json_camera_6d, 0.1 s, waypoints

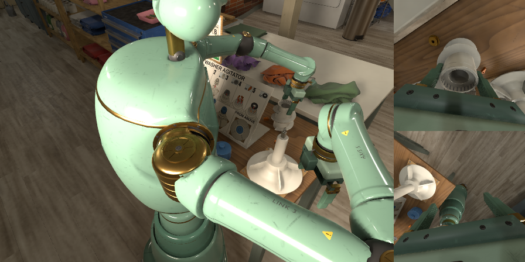R 297 135 627, 5 73 68, 8 68 -73, 110. L 426 -113 1158, -15 73 66, 7 68 -73, 75. Base. Camera 850, -5 -73 -68
{"right": {"position": [0.297, 0.135, 0.627], "rotation": [0.996, -0.085, 0.023, 0.075, 0.679, -0.730], "gripper": 0.110}, "left": {"position": [0.426, -0.113, 1.158], "rotation": [0.986, 0.064, 0.151, 0.068, 0.677, -0.733], "gripper": 0.075}, "base": [0.000, 0.000, 0.000]}

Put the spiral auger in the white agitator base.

{"right": {"position": [0.297, 0.134, 0.627], "rotation": [0.996, -0.086, 0.021, 0.074, 0.680, -0.730], "gripper": 0.110}, "left": {"position": [0.423, -0.125, 1.145], "rotation": [0.988, 0.057, 0.144, 0.067, 0.680, -0.730], "gripper": 0.065}, "base": [0.000, 0.000, 0.000]}
